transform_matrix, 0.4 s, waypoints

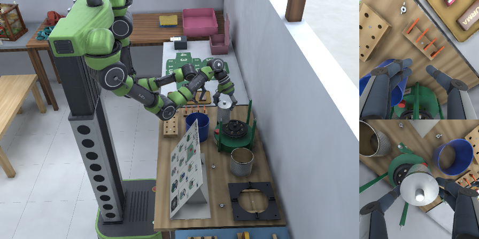R 594 63 272, -2 1 -100, -79 61 2, 64, tips 0 -41 145, 12 40 147, -12 41 147. L 469 292 150, 0 0 -100, 79 61 -1, 28, tips 0 23 145, 12 -22 147, -12 -22 147. Base. Camera 355 -1271 1327, 0 76 -65, 100 -3 -4
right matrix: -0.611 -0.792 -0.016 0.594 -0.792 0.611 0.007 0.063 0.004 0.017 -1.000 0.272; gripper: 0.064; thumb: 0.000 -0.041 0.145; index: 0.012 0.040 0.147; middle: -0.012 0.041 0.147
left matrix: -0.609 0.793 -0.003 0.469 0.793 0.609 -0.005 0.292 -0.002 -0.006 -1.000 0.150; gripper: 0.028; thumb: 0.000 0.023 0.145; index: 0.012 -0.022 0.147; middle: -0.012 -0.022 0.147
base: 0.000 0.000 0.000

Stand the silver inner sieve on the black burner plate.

right matrix: -0.644 -0.765 -0.010 0.660 -0.765 0.644 0.006 0.065 0.002 0.012 -1.000 0.242; gripper: 0.050; thumb: 0.000 -0.024 0.142; index: 0.012 0.025 0.145; middle: -0.012 0.026 0.145
